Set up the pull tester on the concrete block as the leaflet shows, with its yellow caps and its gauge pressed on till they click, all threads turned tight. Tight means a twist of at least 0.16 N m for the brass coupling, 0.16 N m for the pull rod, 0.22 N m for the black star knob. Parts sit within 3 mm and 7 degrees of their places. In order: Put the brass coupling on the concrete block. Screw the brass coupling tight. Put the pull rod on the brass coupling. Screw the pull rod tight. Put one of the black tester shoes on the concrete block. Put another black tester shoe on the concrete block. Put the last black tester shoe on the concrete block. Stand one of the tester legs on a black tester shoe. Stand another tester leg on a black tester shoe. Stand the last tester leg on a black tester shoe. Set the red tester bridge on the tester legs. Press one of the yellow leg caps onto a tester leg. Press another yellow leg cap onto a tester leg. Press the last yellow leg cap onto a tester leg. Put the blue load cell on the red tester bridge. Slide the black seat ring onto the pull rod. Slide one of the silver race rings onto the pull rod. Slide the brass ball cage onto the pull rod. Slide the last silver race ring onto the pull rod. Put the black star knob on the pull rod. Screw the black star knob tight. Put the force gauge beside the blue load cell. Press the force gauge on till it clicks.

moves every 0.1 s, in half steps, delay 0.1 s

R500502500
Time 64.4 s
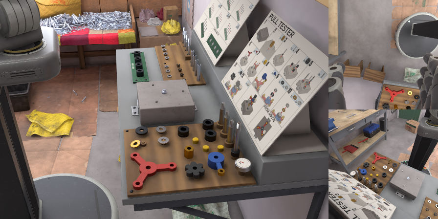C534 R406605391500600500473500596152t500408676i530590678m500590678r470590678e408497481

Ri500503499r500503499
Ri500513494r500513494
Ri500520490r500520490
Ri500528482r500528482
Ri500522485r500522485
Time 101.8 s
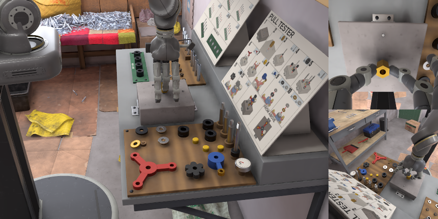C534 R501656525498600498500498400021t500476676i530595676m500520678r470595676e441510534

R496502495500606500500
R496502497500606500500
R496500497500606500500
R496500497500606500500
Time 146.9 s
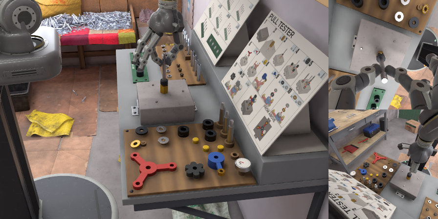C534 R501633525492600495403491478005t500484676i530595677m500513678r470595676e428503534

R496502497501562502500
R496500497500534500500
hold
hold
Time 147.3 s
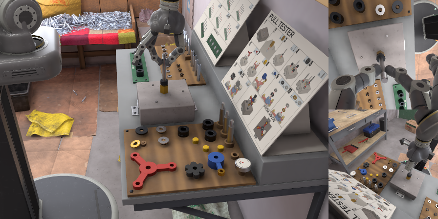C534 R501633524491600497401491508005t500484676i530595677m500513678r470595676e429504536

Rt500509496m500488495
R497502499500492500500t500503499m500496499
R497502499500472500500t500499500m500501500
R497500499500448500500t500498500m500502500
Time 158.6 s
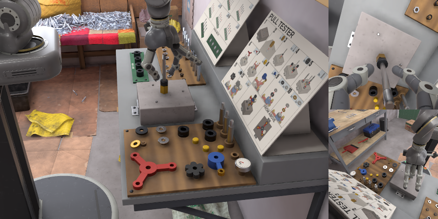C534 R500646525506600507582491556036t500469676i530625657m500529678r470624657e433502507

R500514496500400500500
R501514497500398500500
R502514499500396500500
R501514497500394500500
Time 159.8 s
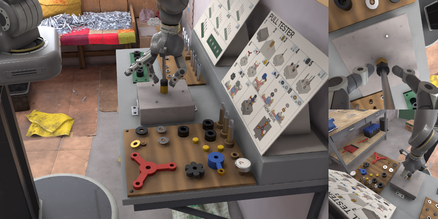C534 R501652525490600498401491512036t500469676i530625657m500529678r470624657e448513488

Rm500495500
R499500498500502500500t500506500m500495500
Rt500501500m500495500
R499502498500504500500m500495500
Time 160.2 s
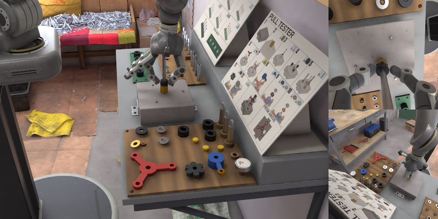C534 R501652525491600497401491506026t500474676i530625657m500523678r470624657e447513489

R496502497500512500500t500507498i500499501m500491497
R498502496500532500500t500517494i500495504m500478491r500496503
R498502496500556500500t500526489i500493506m500467483r500492506
R498500496500582500500t500526488i500493506m500465482r500490508
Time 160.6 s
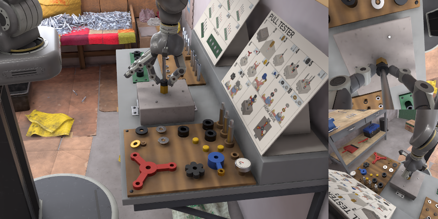C534 R500652525491600498402491519022t500475676i530624658m500520678r470623658e447512489

R498500496502600499500t500526489i500492506m500464482r500493506
R498500496502606499500i500492506r500496503
R498500496500606500500i500492506r500498501
R498500496500606500500i500492505r500498501
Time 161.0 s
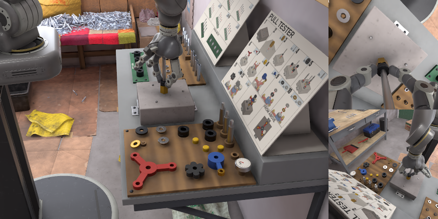C534 R500653525492600505439491579020t500477676i530614666m500520678r470611669e445510492

R498500496500606500500i500492505r500498501
R498500496500606500500r500496503
R498500496500604500500i500493504r500495503
R498500496500602500500
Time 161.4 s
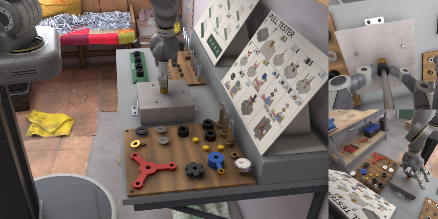C534 R500653525498600509518491598020t500477675i530605671m500520678r470608670e442507498

R498500496500602500500r500501499
R498500496499600498500i500497501
R497500495499596498500
R497500495500596500500i500497501
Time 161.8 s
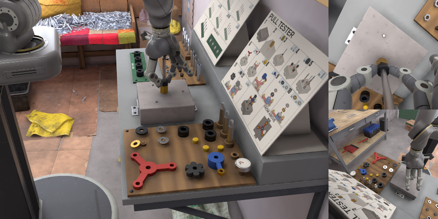C534 R500653525506600508583491555020t500477675i530600674m500520678r470601674e438504507

R499500494500596500500i500496501
R497500495500596500500
R497500495500596500500
R497500495500596500500
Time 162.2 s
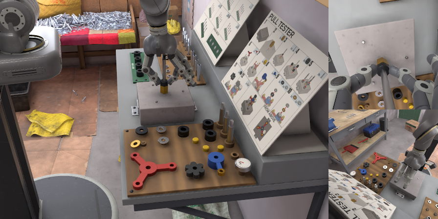C534 R500653525510600501596491474020t500477676i530595676m500520678r470603673e436504519

R497500495498600501500
R497500495498602501500
R497500495500604500500
R497500495500606500500
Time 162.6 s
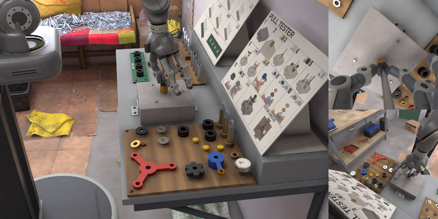C534 R501653525508600495558491419020t500477676i530595676m500520678r470603673e435505529

R496500495498606501500
R496500495498596501500
R496500495500576500500
R496500495500552500500
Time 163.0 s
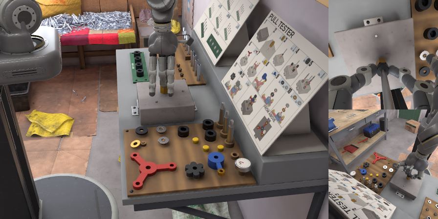C534 R501653525501600491475491403020t500477676i530595676m500520678r470603673e435510542

hold
R496500495499504503500
hold
R496500495500500500500
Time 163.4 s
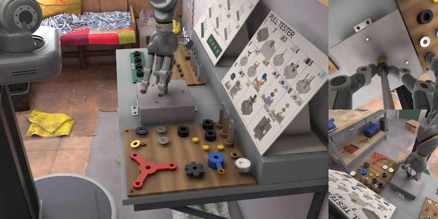C534 R501653525500600491460491409020t500477676i530595676m500520678r470603673e436511544

hold
hold
Rt500514495m500479492r500503498
Rt500501500m500498500r500501500
Rt500499500m500501500
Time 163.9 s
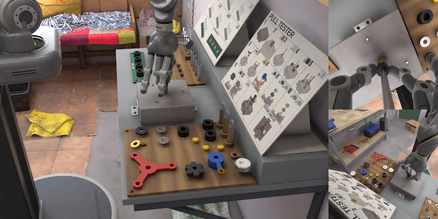C534 R501653525500600491460491409021t500476676i530595676m500520678r470603674e436511544

Rt500498500m500502500
Rt500497499m500503499
R496498497500502500500t500495499i500507497m500507499r500505497
R496484497t500494499i500518490m500507500r500513491
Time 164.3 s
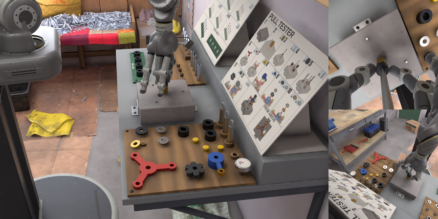C534 R500652525500600490459491409029t500472676i530596675m500524678r470604673e435510544

R499462498i500518490r500516489
R499436498t500499500i500516490
R499416498i500512492r500506495
R498406496i500510493r500507494
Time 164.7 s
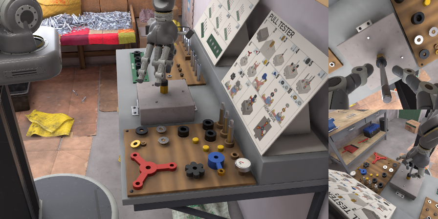C534 R500641525500600491459491409038t500468676i530614665m500529678r470618663e430506541

R504408494i500508494r500506495
R525442479501502502500i500505496
R547484464502506504500t500495500m500505500
R560528455502508504500
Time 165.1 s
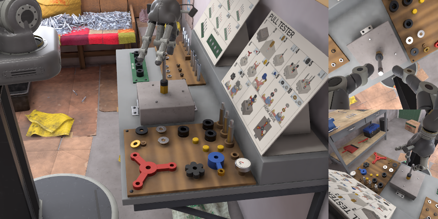C534 R504625522500600491458492410037t500469676i530624658m500529678r470624657e421501535

R561556451503508501500t500495500m500505500
R552568446504508500500
R542572440504508498500
R529574431504508498500
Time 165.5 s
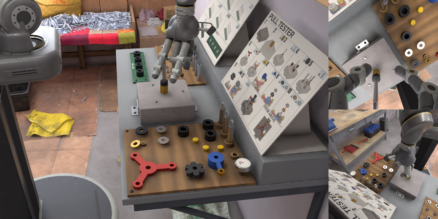C534 R517637511497600493452493412047t500464676i530624657m500534678r470625657e439510538

R514572429504508498500
R502570426503508496500
R489568423503508496500
R483566424504508498500
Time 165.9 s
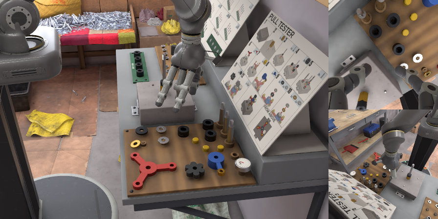C534 R519653496497600496447495415048t500463676i530624657m500535678r470625657e453519533

R484560430502508499500
R488548452
R492536475
R495520489
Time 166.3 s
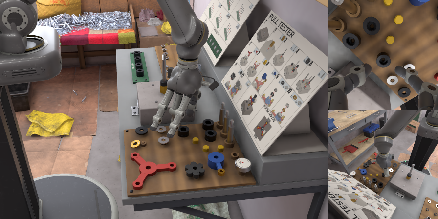C534 R517666483497600497444496418048t500463676i530624657m500535678r470625657e462526524

hold
hold
R498520496500502500500
R499540498
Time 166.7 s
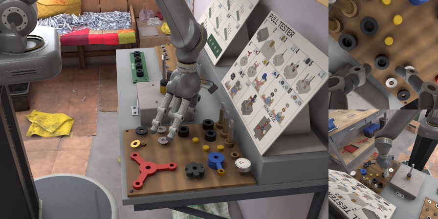C534 R517666483497600497443496418048t500463676i530624657m500535678r470625657e463526524

R499544498
R499536498t500504500m500496500
R498520496501498497500t500505500m500495500
R499506498m500495500
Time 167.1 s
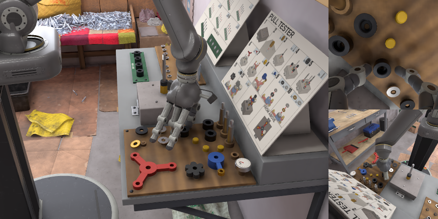C534 R517675483497600497443496418045t500465676i530624657m500533678r470625657e467531523

R497502499500500500500t500505500m500495500
R499502498t500505500m500495500
Rt500499500m500495500
Rm500499500
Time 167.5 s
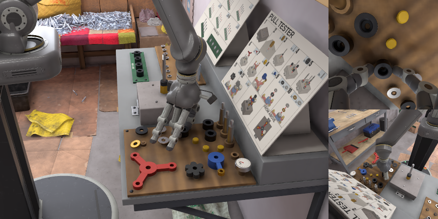C534 R517675483497600497443496418035t500470676i530624657m500528678r470625657e467531523

Rt500503499m500495498
Rt500508498i500496503m500490497r500496504
Rt500511497i500492507m500486495r500491507
Ri500490508r500491507
Rt500510498i500492506m500486496r500492506
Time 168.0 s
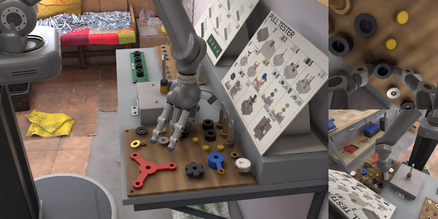C534 R517675483497600497443496418033t500470675i530619662m500526678r470621660e467531522

Ri500493505r500492506
R499490498i500493505r500492505
R499474498i500494504r500492505
R497450504500498500500r500492505
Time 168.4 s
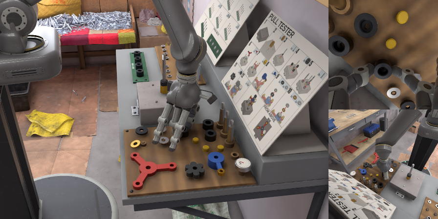C534 R517674483497600497443496418032t500471676i530610669m500526678r470610668e467531523

R499426512500496500500i500499500r500492505
R500420531500492500500i500499501r500492504
R499434558500486500500i500497501
R501450580501482502500
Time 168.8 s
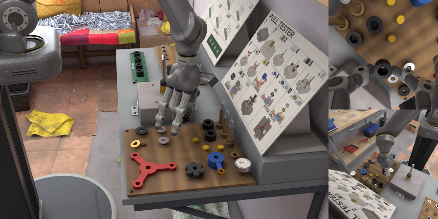C534 R517660487498600497446496416032t500471676i530606671m500526678r470601674e458522526

R502460590501480502500i500501499r500496502
R502464592500480500500
R500466591501480502500
R501466589501480502500
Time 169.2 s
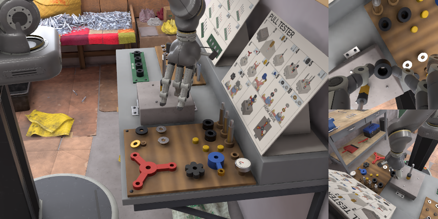C534 R517650506499600496459496409032t500471676i530601674m500526678r470596676e448516534

R502470586500480500500
R502486568502484499500
R499510538503492501500
R499520512501496502500
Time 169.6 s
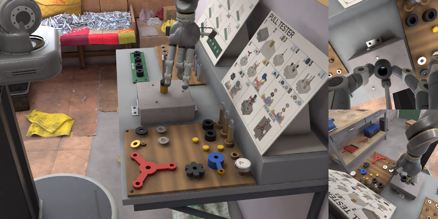C534 R518644525499600496473496404032t500471676i530603673m500526678r470595677e442513540

R500512500
R499502498502500499500
R498500496
hold
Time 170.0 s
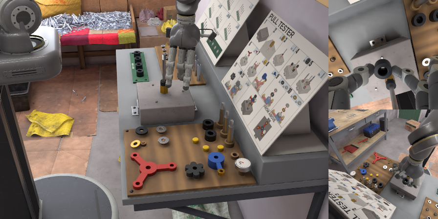C534 R518646527498600496475496403032t500471676i530603673m500526678r470595677e443514541

R499510498
R499526498
R499540498
R499548498
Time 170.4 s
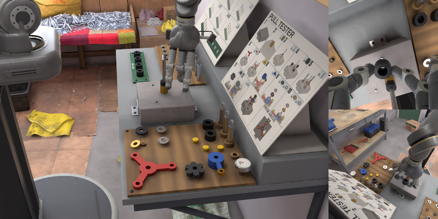C534 R518649527498600496475496403032t500471676i530603673m500526678r470595677e445516542

R498542496502500499500
R498528496
R498518496
R498516496e510510502
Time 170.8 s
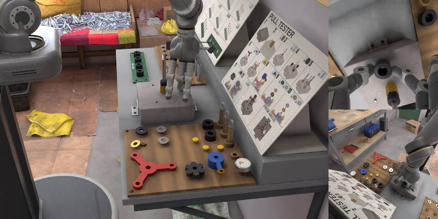C534 R518658527498600497475497403032t500471676i530603673m500526678r470595677e449520542

R499514498
hold
hold
hold
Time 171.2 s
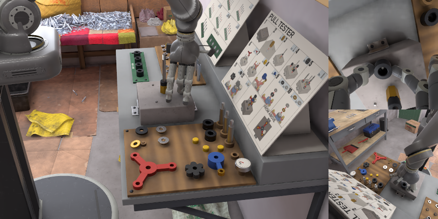C534 R518660527499600497475497403032t500471676i530603673m500526678r470595677e451521542

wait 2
R498502496t500504499i500503498m500493498
Rt500499500i500501500m500499500
Rt500498500m500502500
R499498498t500497500m500503500
R499482498t500497500m500504500
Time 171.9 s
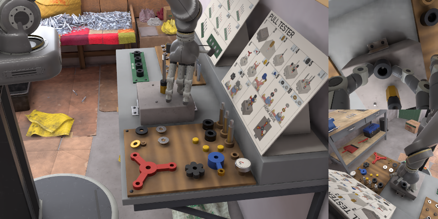C534 R518660527499600497475497403035t500469676i530603674m500527678r470595677e451521542

R501464493t500494500i500506496m500506500r500509496
R510458475500506500500t500496500i500513491r500517491
R523464456500514500500r500518489
R537492431500520500500i500512491m500502500r500514490
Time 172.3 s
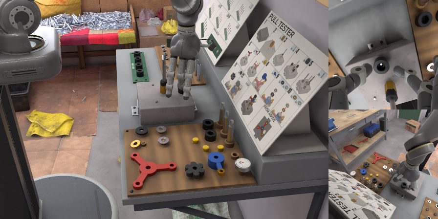C534 R519653525499600497473497404045t500464676i530608670m500533678r470602673e448518540

R547520417500522500500i500510491r500513491
R549534409500524500500i500508493r500512491
R549534409500526500500i500506495
R546536416500524500500r500504496
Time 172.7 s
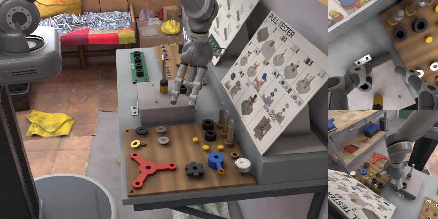C534 R529655508498600497457496410047t500464676i530621660m500534678r470620661e457524535

R541540424499520498500
R525542450499514498500r500501499
R510538480r500505496
R503522496r500505496
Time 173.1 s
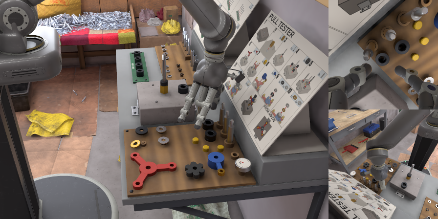C534 R537664492496600497443496418047t500464676i530625657m500534678r470620661e469536528

hold
R496502497
hold
R499504498
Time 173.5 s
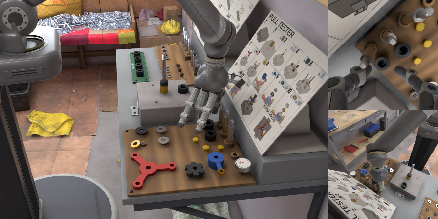C534 R538667492497600497443496418047t500464676i530625657m500534678r470624658e470537528

R499518498
R497536499
R497540499
R499536498t500505500m500496500
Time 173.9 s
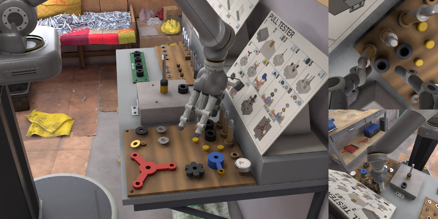C534 R538671492497600497443496418047t500464676i530625657m500534678r470623658e471539528

R499520498m500495500
Rt500505500
R497502499t500505500m500495500
Rt500501500m500495500
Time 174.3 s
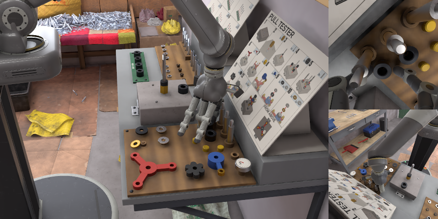C534 R538675492497600497443496418040t500467676i530625657m500530678r470623658e473542528

Rm500495500
Rt500502499m500498499r500501499
Rt500506498i500498502m500493498r500499500
Rt500510497i500494505m500488496r500495504
Rt500511497i500491508m500486496r500492506
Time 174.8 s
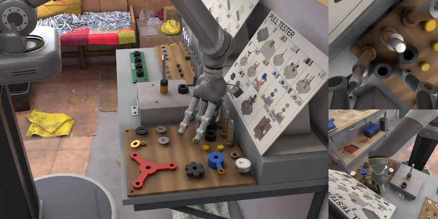C534 R538675492497600497443496418034t500470676i530624658m500527678r470621660e473542528

Ri500491507r500493506
R498498496i500492506m500486496r500495504
R496480495500498500500i500492506r500498502
R489462492500494500500i500492505r500497502
